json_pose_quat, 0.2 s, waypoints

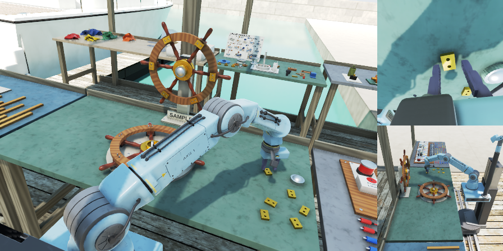R 653 -346 30, 0 0 -100, 45 -89 1, 38. Base. Camera -251 -288 651, 84 26 -48, 34 -94 8
{"arm": {"position": [0.653, -0.346, 0.030], "rotation": [0.002, 0.973, 0.230, 0.002], "gripper": 0.038}, "base": [0.000, 0.000, 0.000]}

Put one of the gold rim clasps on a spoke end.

{"arm": {"position": [0.653, -0.348, 0.017], "rotation": [0.000, 0.973, 0.230, 0.002]}}
